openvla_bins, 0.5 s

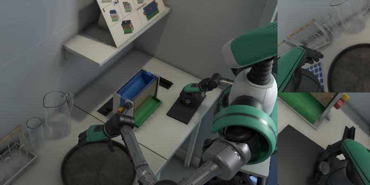R 256 52 1898, -6 72 69, -85 -40 34, 19, tips 16 30 124, 24 64 125, 6 65 125, -9 40 60, -21 39 55. L -157 201 1390, -6 72 69, 94 27 -20, 96, tips 15 12 123, 21 -106 124, 4 -106 125, -13 -107 122, -28 -104 102. Base. Camera 1360, 6 -72 -69

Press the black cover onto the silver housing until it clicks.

128 118 119 128 128 128 14 127 117 133 129 133 131 128 133 131 127 129 126 127 129 126 128 128 128 128 128 128 255 128 128 128 128 128 128 128 128 128 128 128 128 128 128 128 128 128 128
